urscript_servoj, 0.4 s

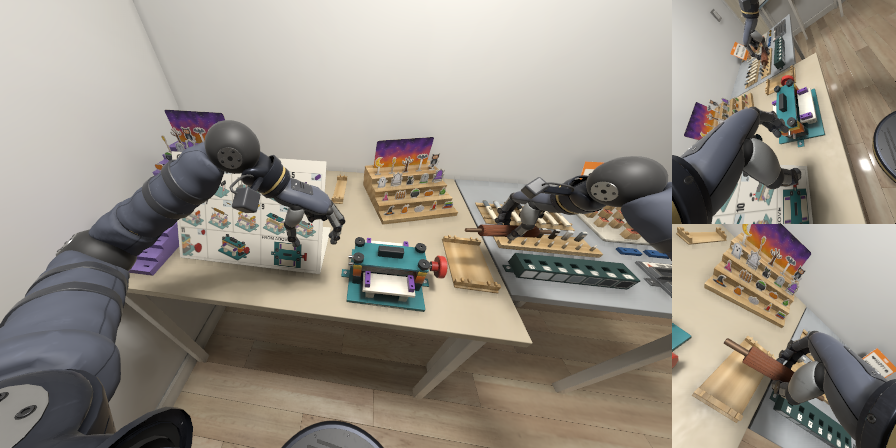R joints 75 56 -62 97 67 -74 27, 611 -284 152, 0 0 -100, 98 19 0, 21, tips 15 28 124, 25 64 125, 6 64 125, -10 42 56, -22 42 51. L joints 65 51 -42 123 90 -85 2, 433 142 191, -1 0 -100, -44 90 0, 60, tips 15 -9 124, 24 -84 125, 6 -84 125, -10 -40 66, -22 -39 60. Torso joints 653. Base. Camera 131 20 521, 72 18 -67, 25 -97 0
servoj([1.3096, 0.9714, -1.0752, 1.6950, 1.1643, -1.2874, 0.4764]) # right
rq_move(199) # right
set_thumb([0.015, 0.028, 0.124]) # right
set_index([0.025, 0.064, 0.125]) # right
set_middle([0.006, 0.064, 0.125]) # right
set_ring([-0.010, 0.042, 0.056]) # right
set_little([-0.022, 0.042, 0.051]) # right
servoj([1.1304, 0.8937, -0.7328, 2.1455, 1.5788, -1.4790, 0.0288]) # left
rq_move(95) # left
set_thumb([0.015, -0.009, 0.124]) # left
set_index([0.024, -0.084, 0.125]) # left
set_middle([0.006, -0.084, 0.125]) # left
set_ring([-0.010, -0.040, 0.066]) # left
set_little([-0.022, -0.039, 0.060]) # left
set_torso([0.653])
set_base([0.000, 0.000, 0.0000])

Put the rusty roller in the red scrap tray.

servoj([1.3916, 0.8704, -1.1018, 1.7477, 0.9116, -1.6382, 1.0831]) # right
rq_move(238) # right
set_thumb([0.018, 0.059, 0.112]) # right
set_index([0.022, 0.047, 0.120]) # right
set_middle([0.005, 0.049, 0.119]) # right
servoj([1.1308, 0.8935, -0.7330, 2.1476, 1.5779, -1.4791, 0.0306]) # left
rq_move(96) # left
set_thumb([0.016, -0.009, 0.124]) # left
set_middle([0.006, -0.085, 0.125]) # left
set_little([-0.022, -0.040, 0.059]) # left
set_base([0.000, 0.000, -0.0003])
